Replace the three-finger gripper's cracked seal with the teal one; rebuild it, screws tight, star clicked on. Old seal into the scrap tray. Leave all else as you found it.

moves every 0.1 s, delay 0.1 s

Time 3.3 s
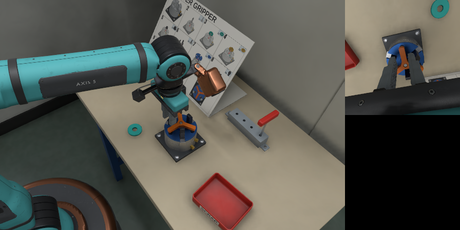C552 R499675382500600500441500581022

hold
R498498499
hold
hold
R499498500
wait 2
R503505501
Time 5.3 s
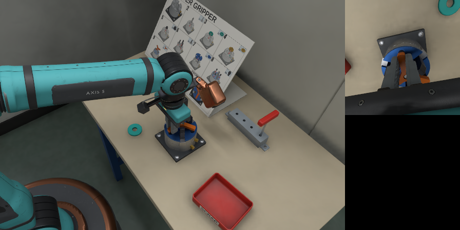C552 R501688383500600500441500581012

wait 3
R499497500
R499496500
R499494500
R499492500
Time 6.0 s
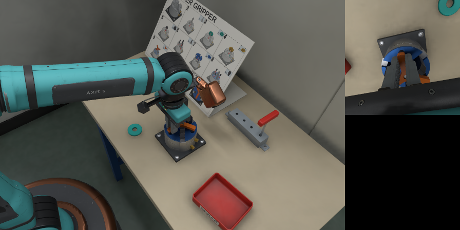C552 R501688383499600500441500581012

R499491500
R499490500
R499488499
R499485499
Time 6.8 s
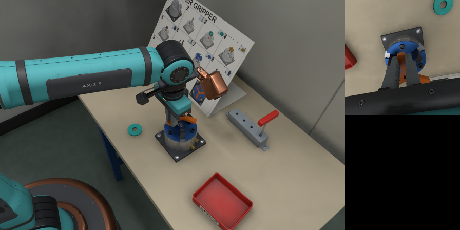C552 R501677383500600500441500581012

R522493488
R532497483
R540498478
R546499475
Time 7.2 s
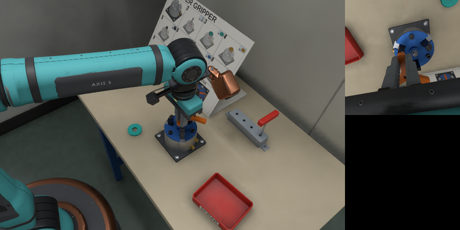C552 R511675378499600500441499581012

R550499474
R551500473
R551504473
R551510473
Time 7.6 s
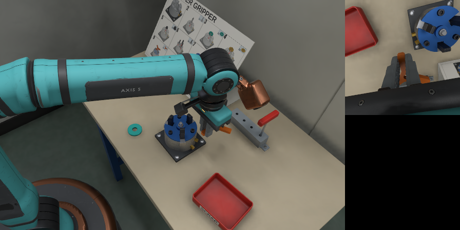C552 R529675369499600500441499581012

R551521473
R551530473
R548539474
R545544477
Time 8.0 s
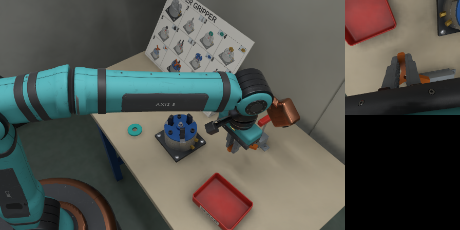C552 R547685359499600500441499581012

R536547481
R528547486
R516544491
R508539496
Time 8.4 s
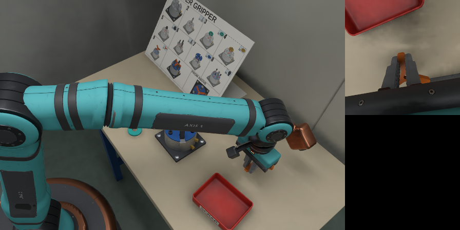C552 R559702354499600500441499581012

R502529499
R500518500
R499510500
R499505501
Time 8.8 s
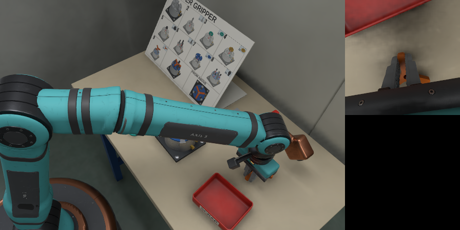C552 R560710353499600500441500581012

R499502501
hold
hold
R499500500500500500510
hold
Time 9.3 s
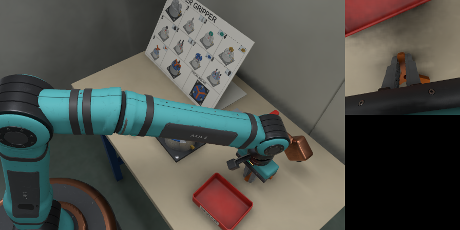C552 R560711353500600500441500581016

hold
hold
R499496501
R499491501
R499480501
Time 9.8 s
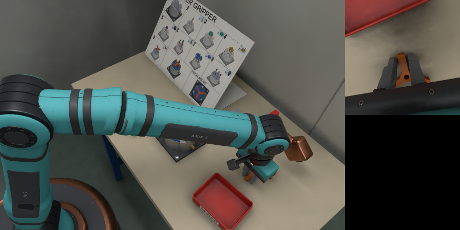C552 R560710353500600500441500581022

R498468500
R498457501500500500540
R499451502500500500540
R501448507500500500540
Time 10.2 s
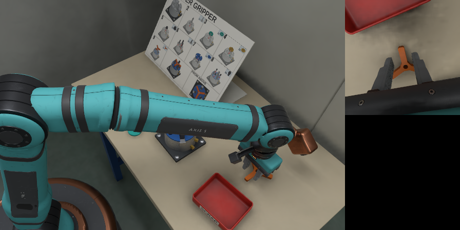C552 R560698354500600500441500581056

R502447515500500500534
R503448525
R505449536
R507455545500501500500
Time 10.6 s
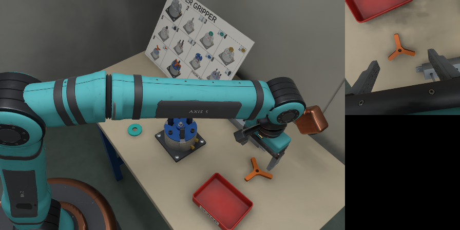C552 R561680361500600500441500581090

R509465552
R509477555
R509489555
R508498551
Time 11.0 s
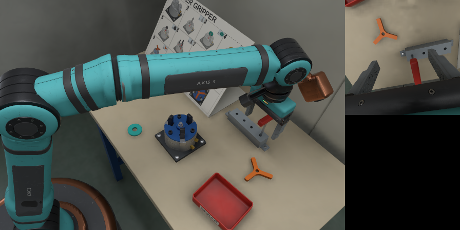C552 R564670379500600500442500581090

R507506544
R505511534
R503512524
R501510514
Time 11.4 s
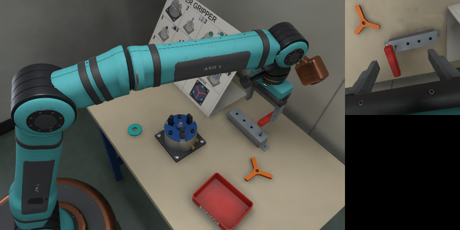C552 R567674392499600500442500581090

R500505506
hold
hold
R503496497
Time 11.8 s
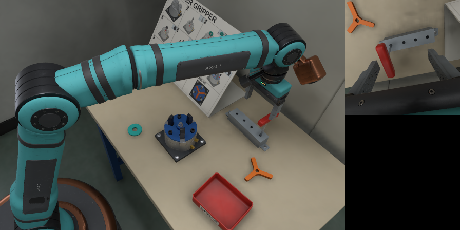C552 R567675394499600500442500581090

R507494493499500501500
R513494486498500502500
R516497482498500503500
R514500485498500503500
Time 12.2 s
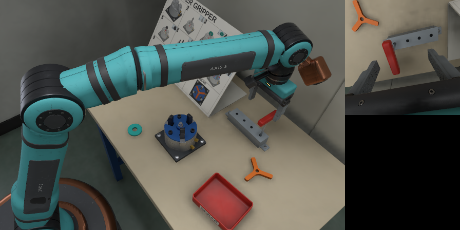C552 R571674390498600499442500581090

R509504490499500502460
R503512495499500501460
R500522498499500500461
R499532500
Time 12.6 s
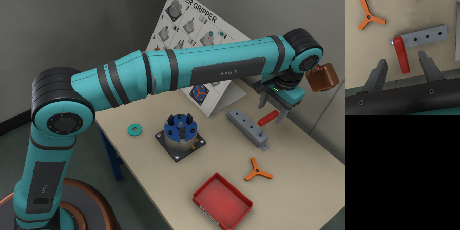C552 R573678387495600497442499581041

R499535501
R499530500
R499521500
R499510500
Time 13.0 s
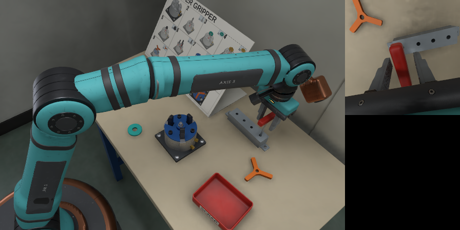C552 R574689388496600497442500581041

hold
hold
hold
R499499500500500500460
hold
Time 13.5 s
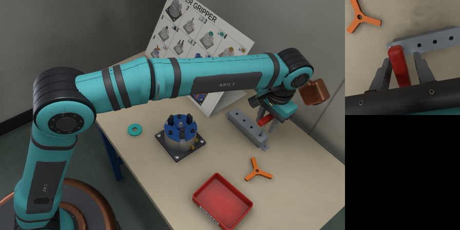C552 R573690388496600497442500581041

hold
hold
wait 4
R499496500501500499500
R498494499501500498500
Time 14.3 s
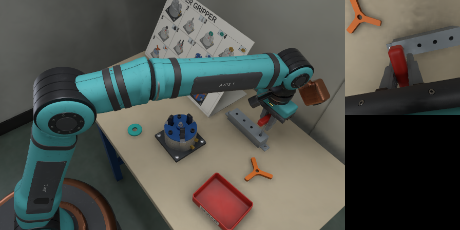C552 R573690388496600497442500581017

R497490499502500497500
R497487499503500496500
R497483499
R498478499
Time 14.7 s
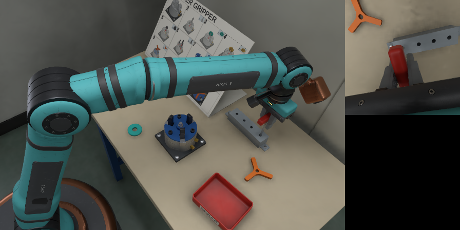C552 R573687387499600500442500581017

R498466500500501499500
R497454500500502500500
R492449500500510500500
R484453500500519500500
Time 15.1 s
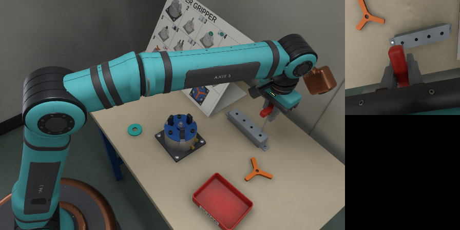C552 R572673387500600500445500583017

R472467499500535500500
R462480498500549500500
R454490497500559500500
R451496498500564500500
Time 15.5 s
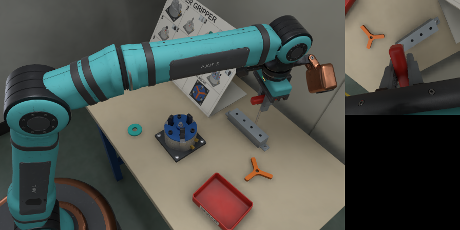C552 R561664386500600501494499600017

R449498498500565501500
R449499498500566501500
R450499498500565501500
R451499498499564501500
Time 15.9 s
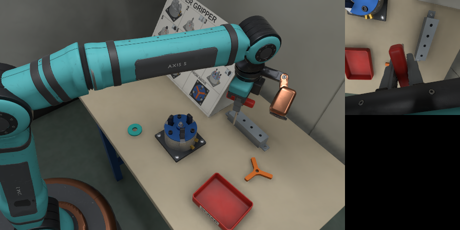C552 R544664385501600501568499574017

R452498497500563501500
R452498497500563501500
R453498497500561501500
R455499498500558501500
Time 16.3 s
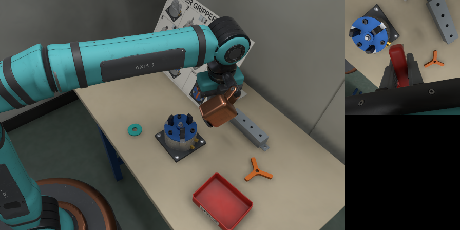C552 R527664384501600500600499506017

R464502499500546501500
R475505499500533501500
R487506499500518501500
hold
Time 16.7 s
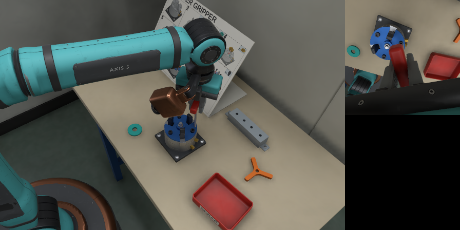C552 R517666384500600500592500461017

R497500500
R498498500
hold
R499498500501501500500
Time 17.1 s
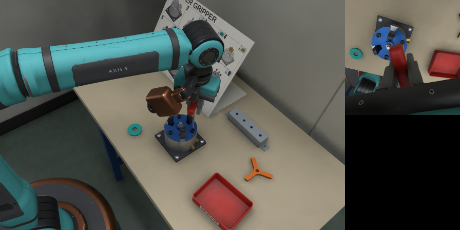C552 R517666384500600500591500459017

R500501500501504500500
R500504499500507500500
R499506499500506500500
R499507499
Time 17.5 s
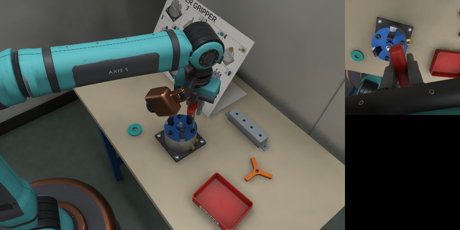C552 R517668384500600500589500454017

R499507500
R499507500
R499505500500494500500
R499502500500486499500
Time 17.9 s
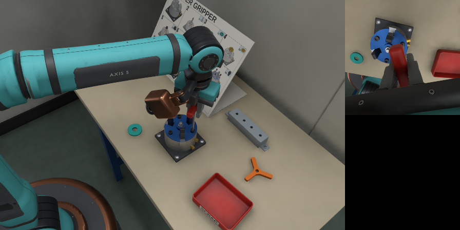C552 R517671384500600500589501454017

R499499500500469499500
R499499500500451499500
R499499500500438500500
R499499500500433500500
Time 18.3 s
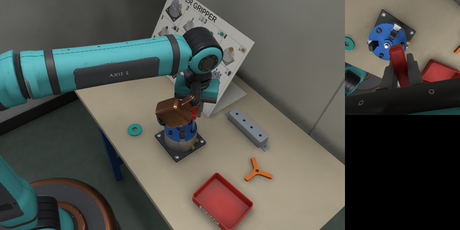C552 R517671384500600500600500503017

R499499500500432499500
R499499500500432499500
R499499500500432499500
R499499500500432499500
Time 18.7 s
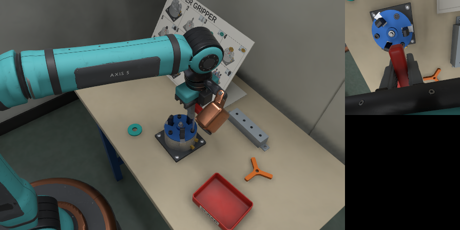C552 R517671384499600500565500576017

R499499500501432499500
R499499500501432499500
R499499500501433499500
R499499500501433499500
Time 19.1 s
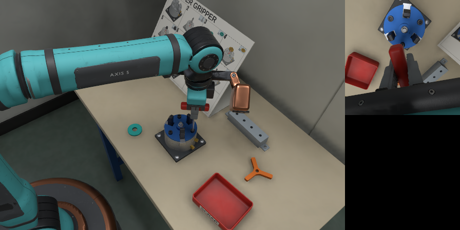C552 R517671384500600500488500599017

R499499500501432500500
R500499500501432500500
R499499500501432500500
R499499500501432500500
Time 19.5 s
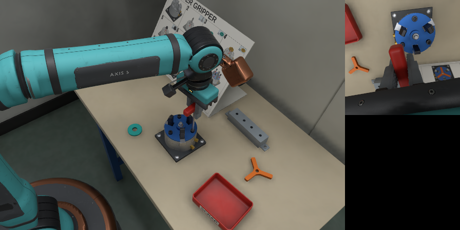C552 R517671384500600500419500558017

R499499500501432499500
R499499500501432500500
R499499500501432500500
R499499500500432500500
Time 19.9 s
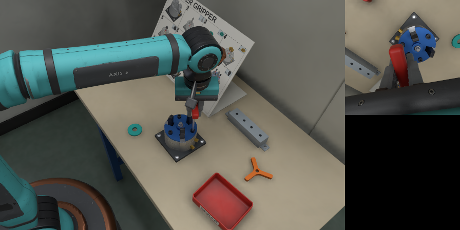C552 R517670384500600500402500479017

R499499500500432500500
R499499500500432500500
R499499500500432501500
R499499500500432500500
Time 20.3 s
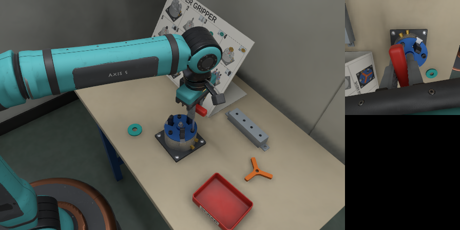C552 R517670384501600500450501414017

R499499500500432500500
R499497500500448500500
R499494500500474500500
R499493500500508500500
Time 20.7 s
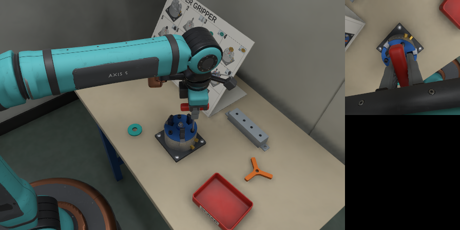C552 R517670384500600501512501401017

R499492500500537500500
R499495500500556500500
R499498500500563500500
R499499500501565500500
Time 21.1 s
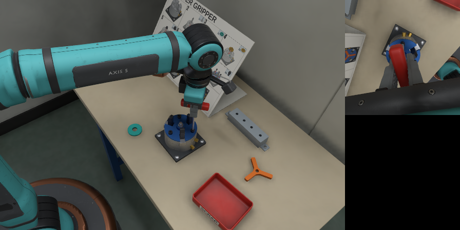C552 R517668384500600500458500409017

R499499500501565500500
R499498500501566500500
R499499500500566500500
R499499499500566500500
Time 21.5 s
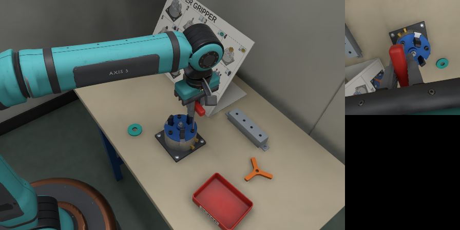C552 R517668384500600500406500467017

R499499499500566500500
R499498500500566500500
R499498500500566500500
R499499500500566500500
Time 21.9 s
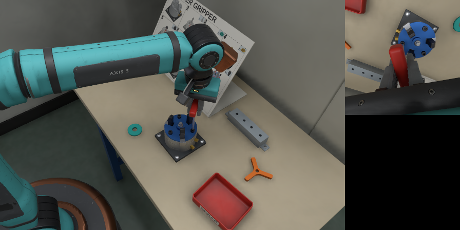C552 R517668384499600501411499545017

R499499499500565500500
R499499499500565500500
R499498500499566500500
R499499500499566500500
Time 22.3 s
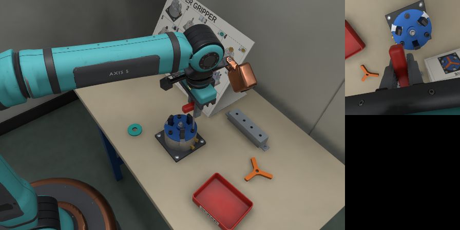C552 R517669384500600501471499596017

R499499500499566500500
R499499499500566500500
R499498500500566500500
R499498500500566500500
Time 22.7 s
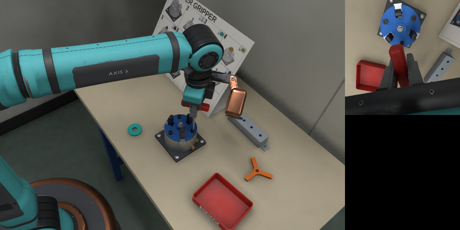C552 R517669384500600501549499587017

R499499500500565501500
R499499500500565501500
R499499500500566501500
R499499500500566501500
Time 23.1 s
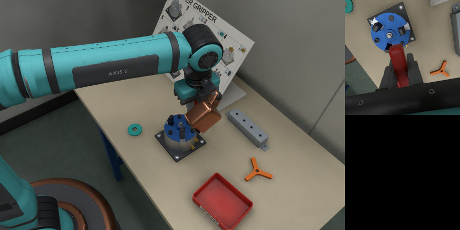C552 R517669384500600501597500526017

R499499500500566501500
R499499500500559501500
R499498500500539500500
hold
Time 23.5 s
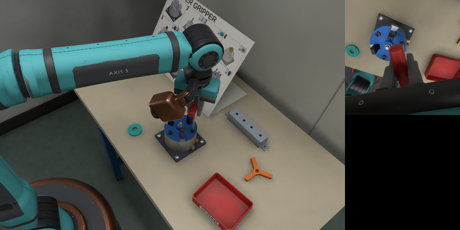C552 R517669384500600500590500457017

hold
R499499499
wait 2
R499500500500501500500
R498501500
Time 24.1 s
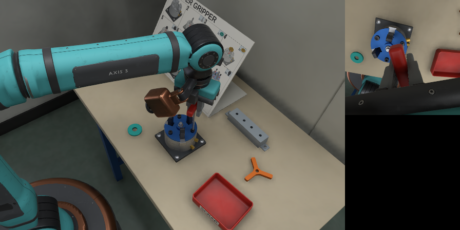C552 R517669384500600500588500453017

R498503500
R498504500500499500500
R499503500500492500500
R499502500500483500500
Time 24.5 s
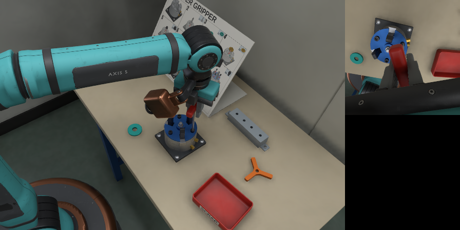C552 R517670384501600500589500455017

R499500499500465500500
R499499499500448500500
R499499500500437500500
R499499500499433500500
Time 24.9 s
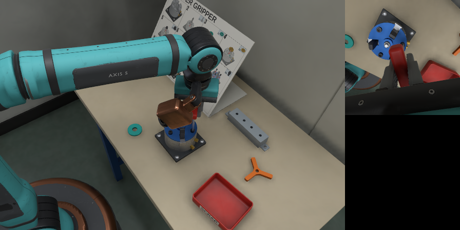C552 R517670384500600501600500507017

R499499500499432500500
R499499500500432499500
R499499500500432499500
R499499500500432499500
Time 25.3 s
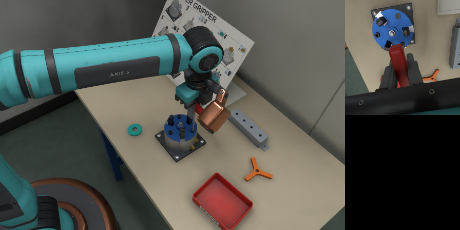C552 R517670384500600500562500578017

R499499500500432500500
R499499500501432500500
R499499499501432500500
R499499499501432499500
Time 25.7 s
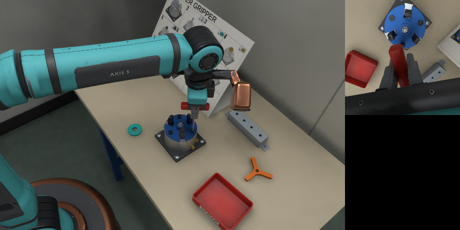C552 R517670384500600500484500599017

R499499500501432499500
R499499500500432500500
R499499500500432500500
R499499500500432500500
